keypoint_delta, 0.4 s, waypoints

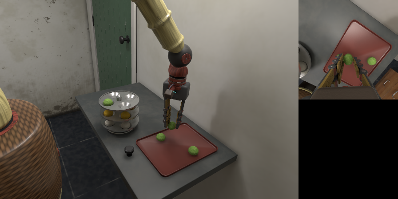R 112 468 658, 0 100 -1, 92 0 -40, 30. Base. Camera 1323, 2 49 87, 100 -4 0

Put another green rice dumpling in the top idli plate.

R389421572504499499496499502 B500500500
